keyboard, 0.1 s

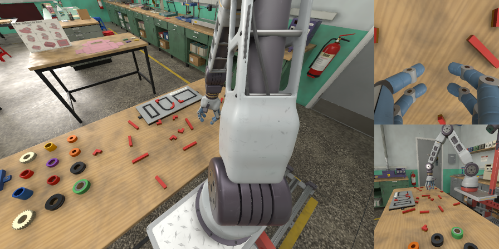R 115 510 514, 1 100 1, -91 0 40, 36, tips 18 -26 147, 18 26 147, -18 25 147, -18 -25 147. Base. Head -36 47. Camera 574, 0 74 68, 100 0 0

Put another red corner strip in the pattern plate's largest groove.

> d19 f1 s17 e3
